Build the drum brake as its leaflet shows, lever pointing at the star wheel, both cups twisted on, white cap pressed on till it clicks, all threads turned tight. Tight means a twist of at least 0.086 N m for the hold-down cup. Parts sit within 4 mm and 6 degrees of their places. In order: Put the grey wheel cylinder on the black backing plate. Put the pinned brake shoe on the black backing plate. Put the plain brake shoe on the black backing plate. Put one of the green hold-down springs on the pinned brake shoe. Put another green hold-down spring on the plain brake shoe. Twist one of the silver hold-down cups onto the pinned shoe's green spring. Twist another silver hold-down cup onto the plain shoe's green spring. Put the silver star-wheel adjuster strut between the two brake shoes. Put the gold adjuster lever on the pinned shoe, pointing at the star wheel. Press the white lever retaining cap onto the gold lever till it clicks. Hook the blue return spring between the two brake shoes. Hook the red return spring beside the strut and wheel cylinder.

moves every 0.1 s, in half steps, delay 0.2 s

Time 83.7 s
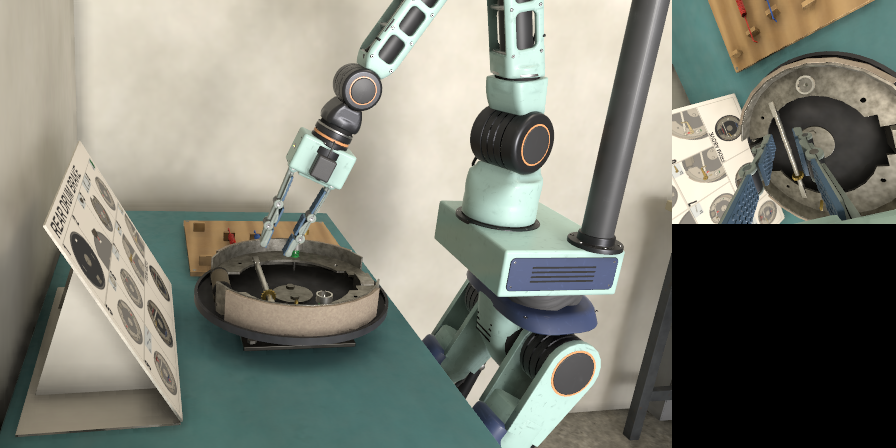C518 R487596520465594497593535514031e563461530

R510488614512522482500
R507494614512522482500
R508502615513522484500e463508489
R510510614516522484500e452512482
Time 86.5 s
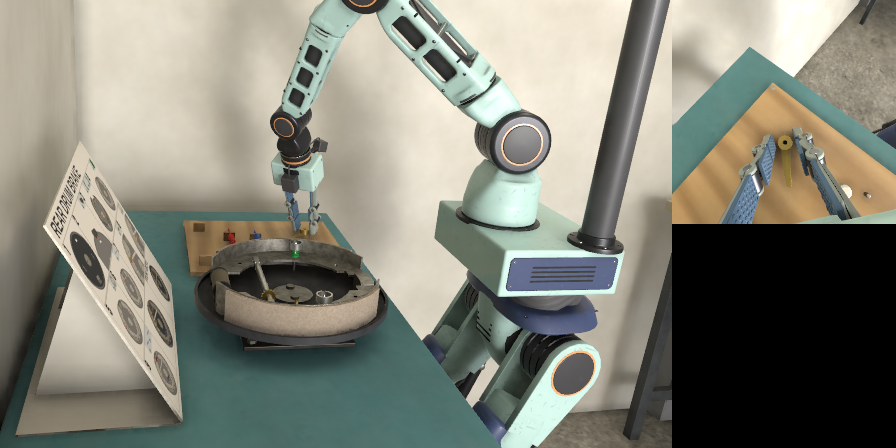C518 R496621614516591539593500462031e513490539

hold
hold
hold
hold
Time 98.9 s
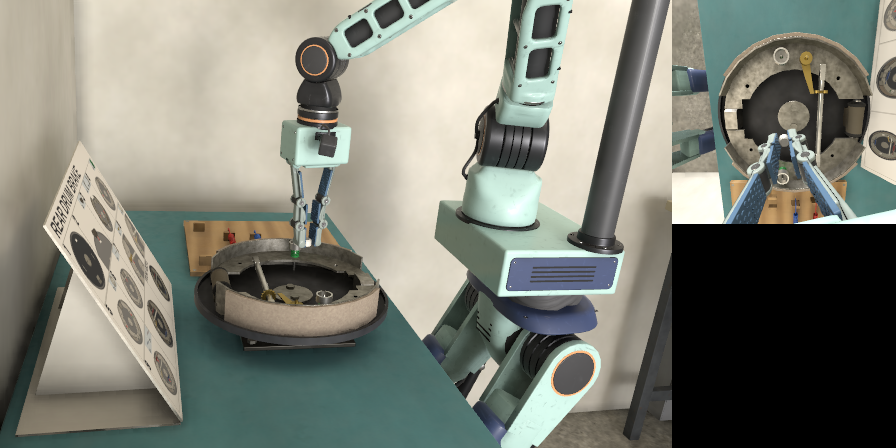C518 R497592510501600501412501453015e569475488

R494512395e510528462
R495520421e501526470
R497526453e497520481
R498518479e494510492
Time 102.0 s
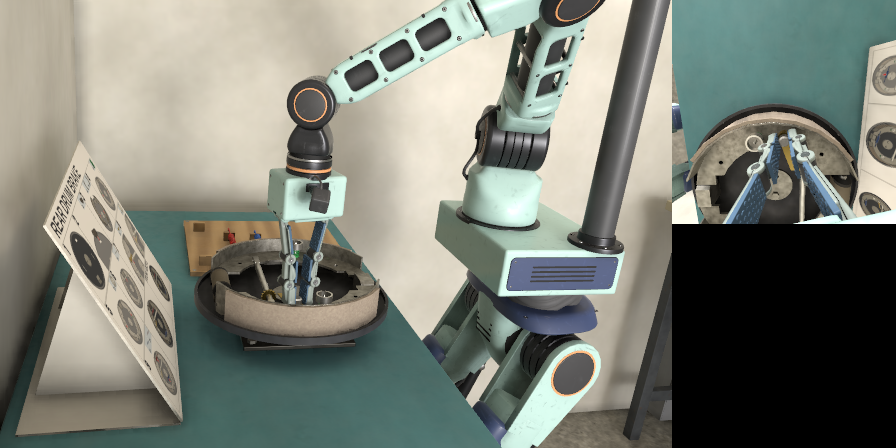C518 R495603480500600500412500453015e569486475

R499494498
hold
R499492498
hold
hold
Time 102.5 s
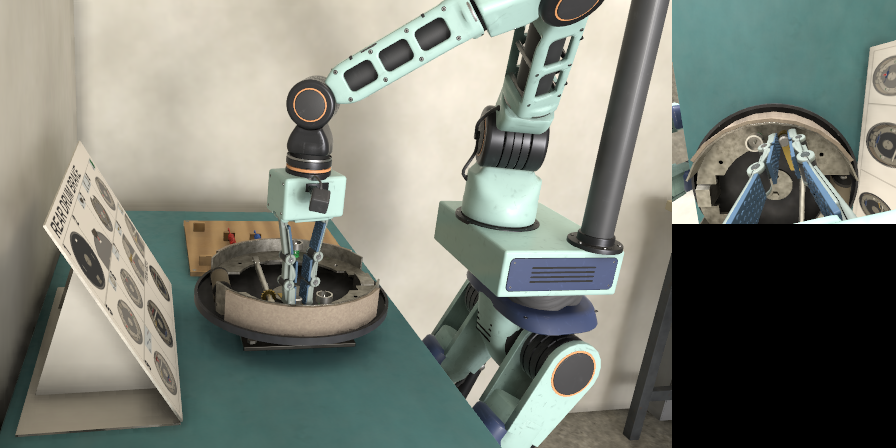C518 R495603480500600500412500453015e570486475

R499492498500500500510
R499492498500500500506
hold
hold
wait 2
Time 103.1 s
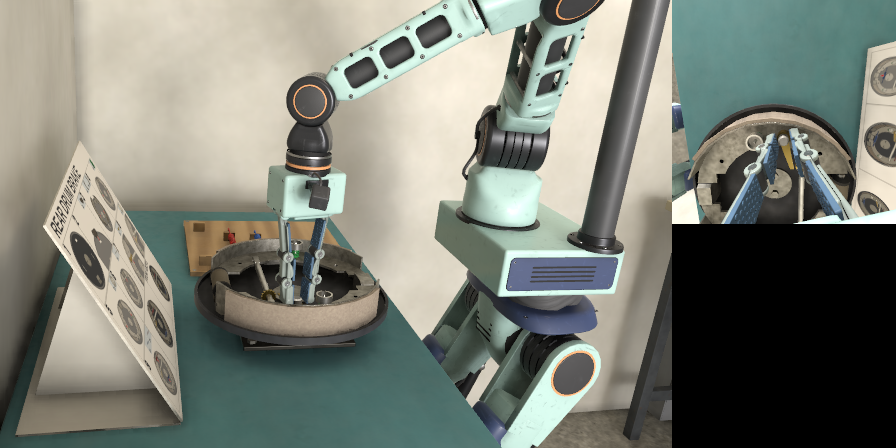C518 R495602480500600500412500453021e570486475

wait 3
R501502502
hold
R500500500
hold
R500496500500500500505
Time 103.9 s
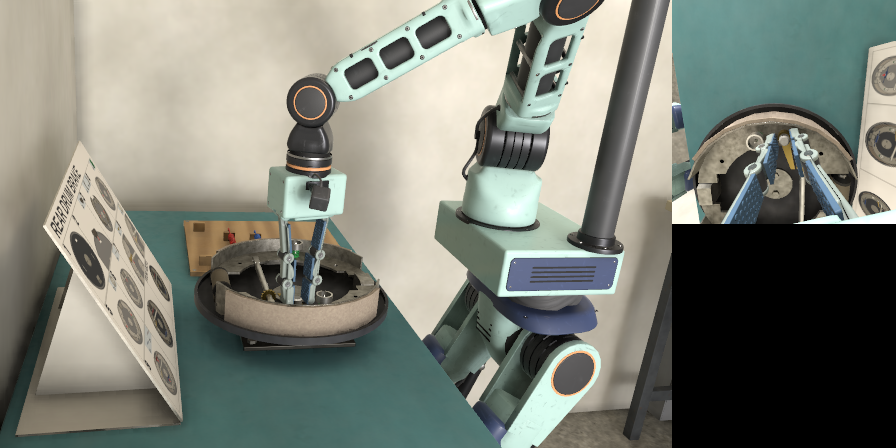C518 R496602480500600500412500453021e570486475

R497476507e509494506
R495454521e512486514
R489458556506504501500e501484516
R481474590510508500500e485490513
R476482603512508499500
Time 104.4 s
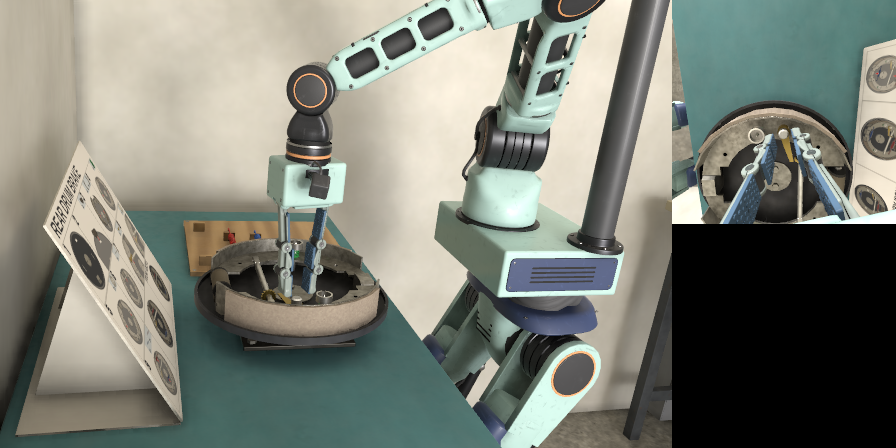C518 R495597482500600500412500453026e571484477

R474482607513508501500
R475484606514508503500
R475488609516508502500
R475498606513508501500e457512500
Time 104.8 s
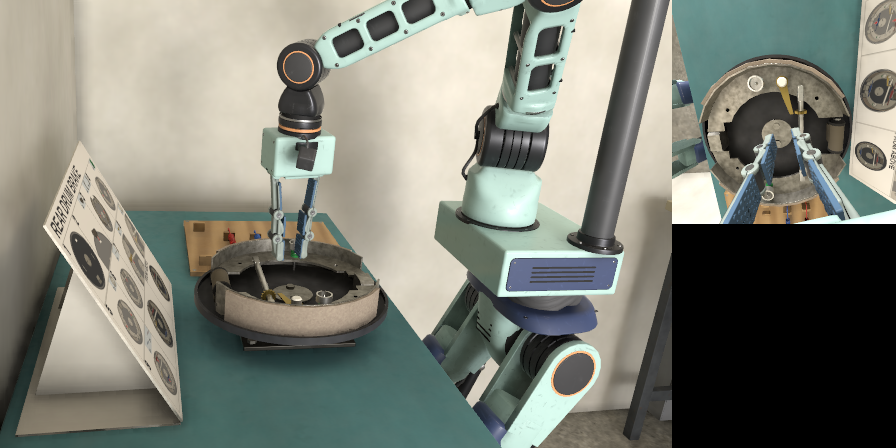C518 R490592503500600507409503458026e567482480

R475506606513508501500
R475514606514508503500
R474524604514506503500
R475534602512506504500
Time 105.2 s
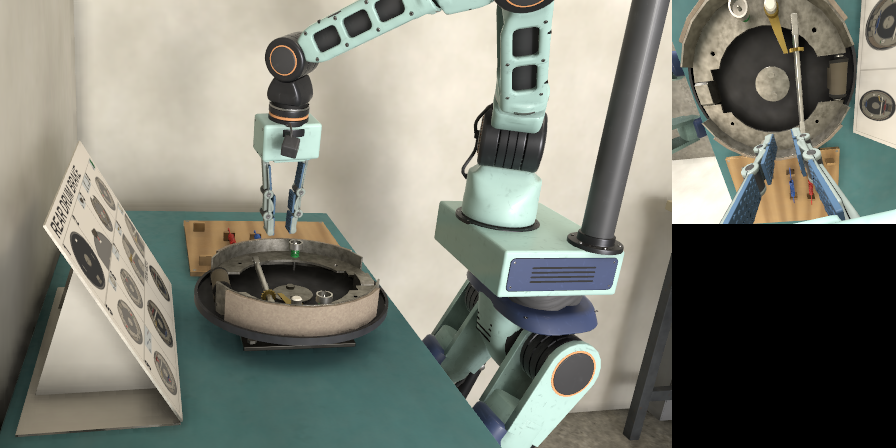C518 R485591527500599517407506464026e557483482

R475540599512506504500
R477544595512506504500e429536512
R476548593512506504500e426540516
R476548593512506504500e428538525
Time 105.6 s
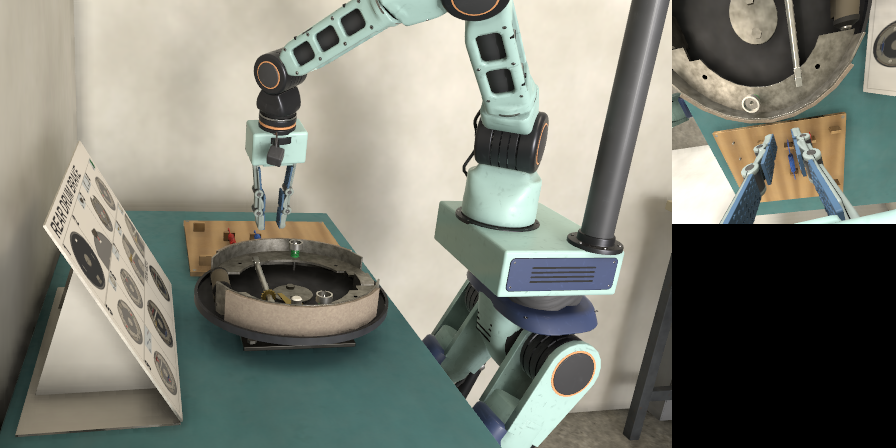C518 R480598549499597525405507470026e542488485

R478548592511506505500e432538532
R481540576508506504500
R487530555507504503500
R493516529
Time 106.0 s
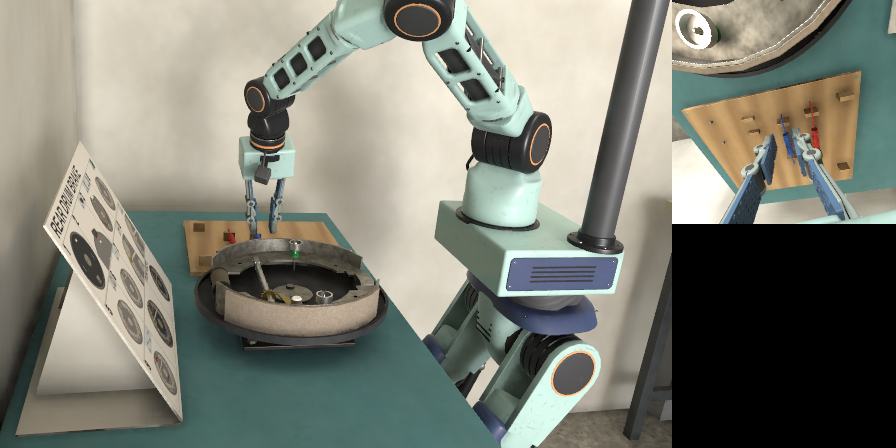C518 R475608570499594533403508475026e526497490

hold
hold
R499500498
R498502501
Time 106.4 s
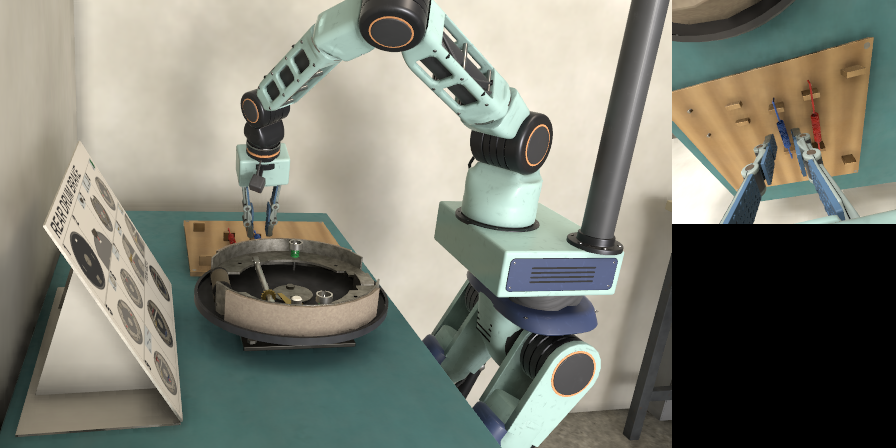C518 R474612578499593536403508477026e520500494

R498514508
R500526517
R500530517
R501526512
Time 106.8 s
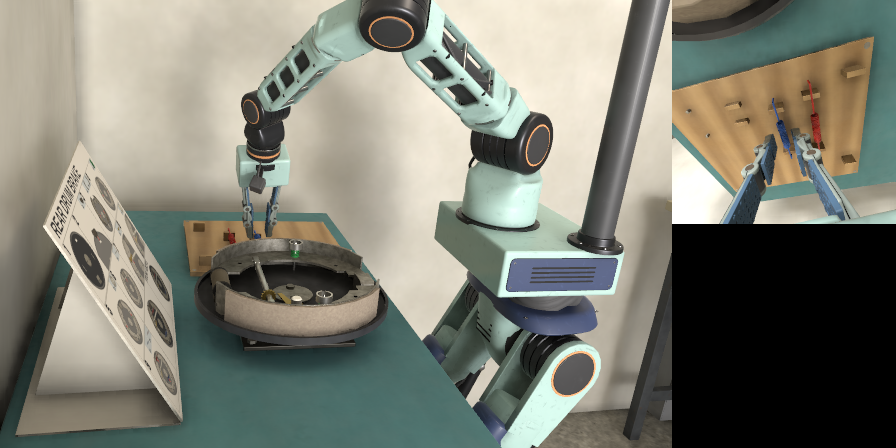C518 R473613578499593536403507477026e519501494

R502516506
hold
hold
R500498500500500500474
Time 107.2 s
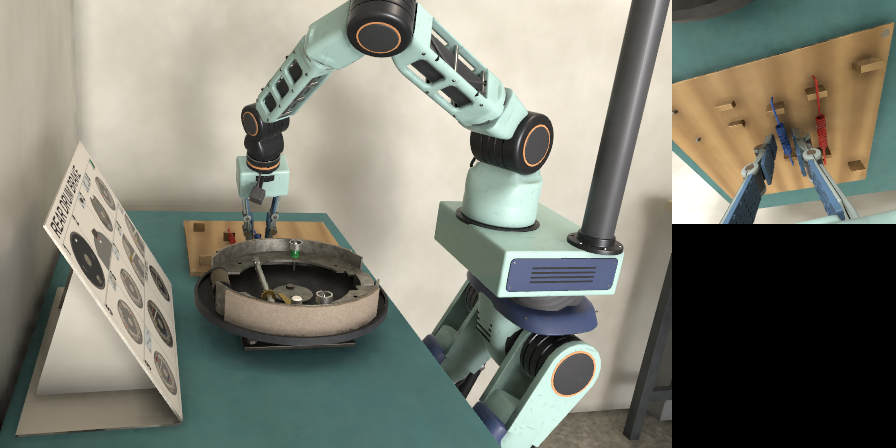C518 R473619581499593536403508477026e516503497

hold
R499500498
hold
hold
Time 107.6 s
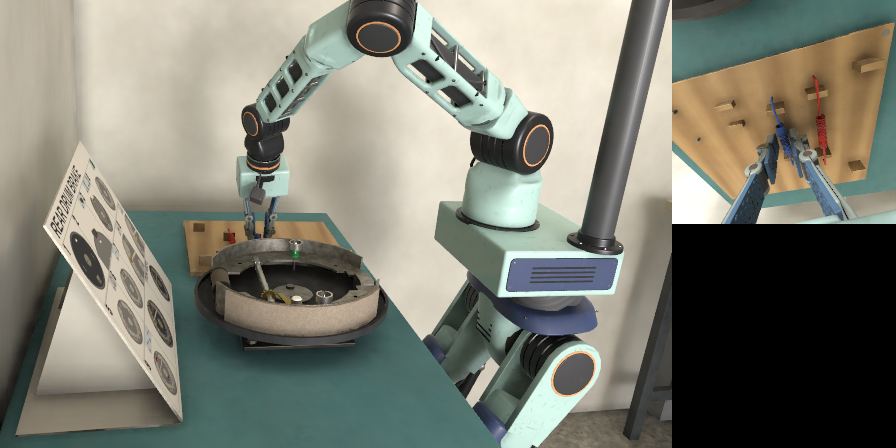C518 R473619581499593536403508477019e516503497

hold
hold
hold
R502472499
R506442491
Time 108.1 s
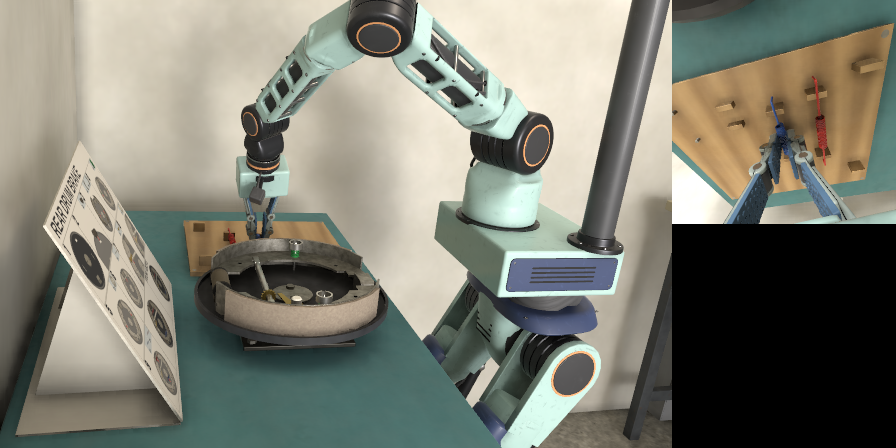C518 R473619581499593536403508477011e516503497

R519428468
R532430444e571468447
R544438429
R548444421
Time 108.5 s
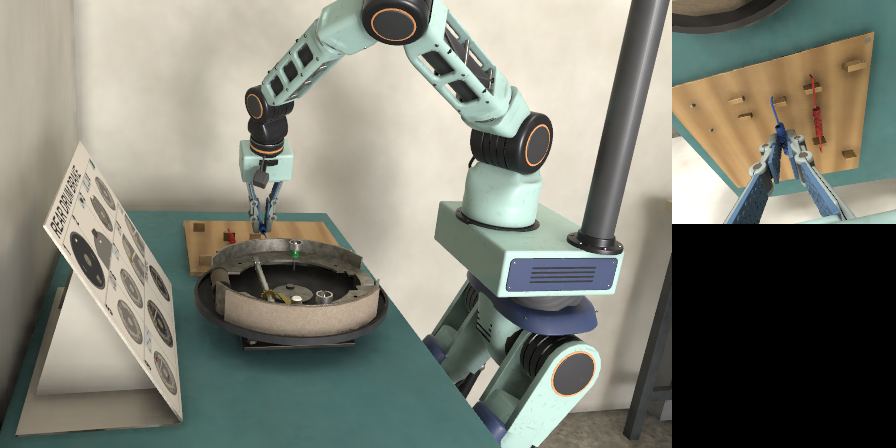C518 R475609578498593536403507477011e523497494

R550450418
R551454415
R553464411e601500446
R555476407
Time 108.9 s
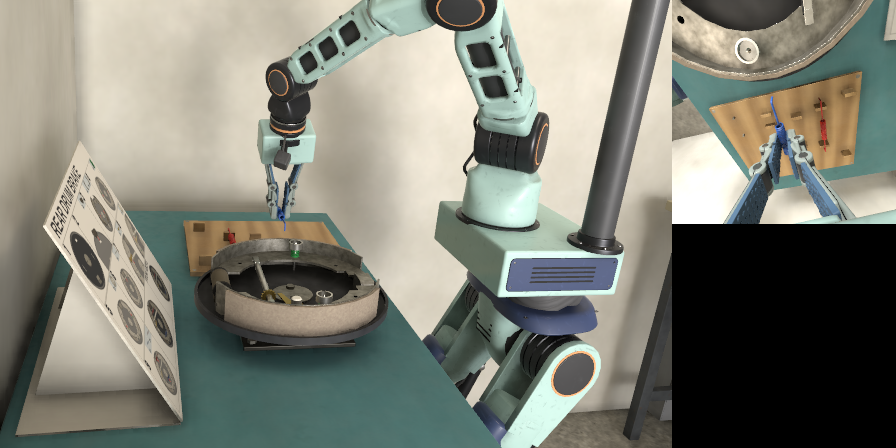C518 R484597563498593536403507477011e543490482

R555490407
R557504409
R558516408
R557526406
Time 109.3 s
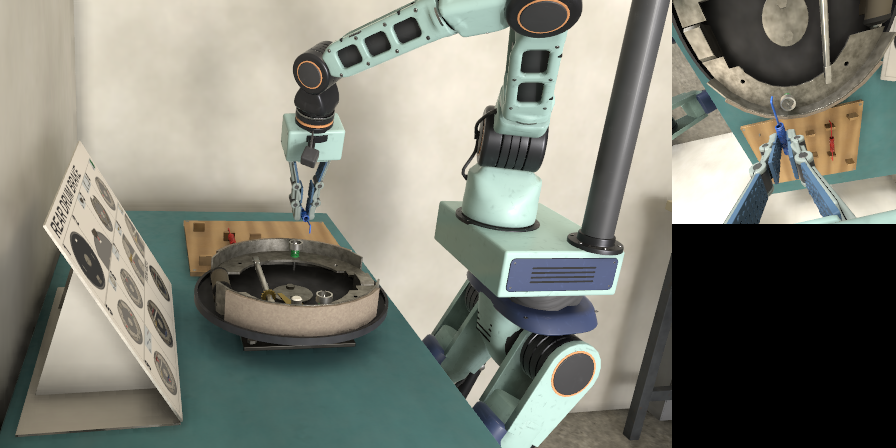C518 R495590544498593536403507477011e566490472

R555530407
R553532414e573534480
R540536437e549530484
R523536463e520518491
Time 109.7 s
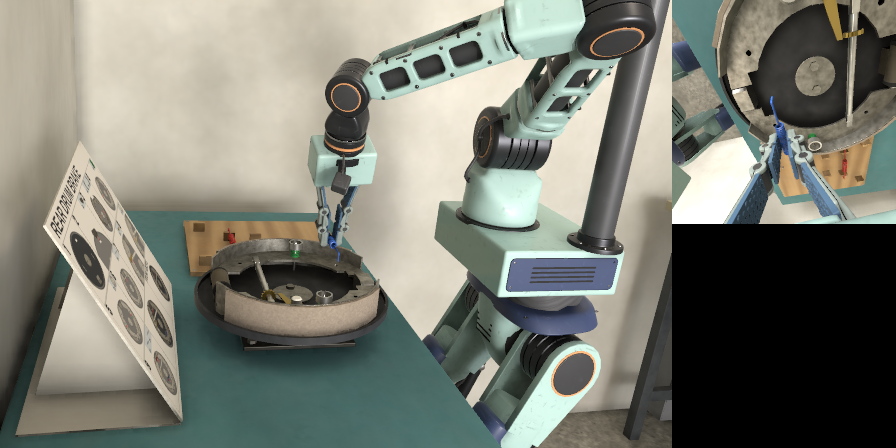C518 R509595521498593537403507477011e586496466

R510522483e505506497
hold
hold
hold
